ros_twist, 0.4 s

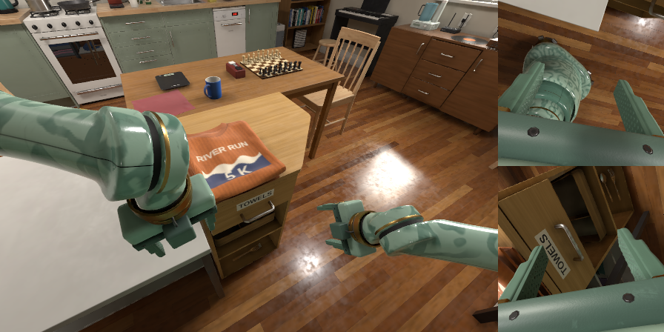R 446 -207 792, 50 23 -83, -81 -20 -55, 79. L 340 109 954, 9 5 -99, 51 -86 1, 79. Base. Head 0 46. Camera 184 0 1286, 70 0 -72, 0 -100 0

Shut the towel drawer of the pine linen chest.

right_twist: {linear: {x: -0.003, y: -0.022, z: 0.021}, angular: {x: -0.02, y: 0.09, z: -0.02}}
right_gripper: {position: 0.079}
left_twist: {linear: {x: 0.000, y: 0.000, z: 0.000}, angular: {x: 0.00, y: 0.00, z: 0.00}}
left_gripper: {position: 0.079}
cmd_vel: {linear: {x: 0.000, y: 0.000}, angular: {z: 0.000}}
head: {pan: 0.00, tilt: 0.00}
